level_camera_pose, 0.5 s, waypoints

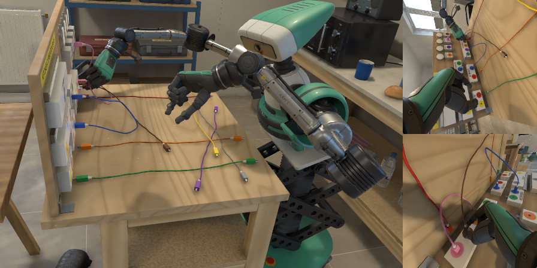R -357 507 1171, -76 64 -2, 26 27 -93, 3, tips 15 33 124, 16 56 126, 6 45 63, -11 43 56, -22 42 51. L -31 390 766, -58 71 -40, 57 0 -82, 18, tips 16 -24 125, 15 -70 125, 6 -43 74, -10 -40 66, -21 -39 60. Base. Camera 569, 4 50 87, 100 -9 0
R411627543424564498526527407003t500500500i500500500m500500500r500500500l500500500 L492597442442571460557500418018t500500500i500500500m500500500r500500500l500500500 B500500500

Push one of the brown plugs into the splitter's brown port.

R407627542423564497526527407000t501510497i502490497l501500500 Lm500501499
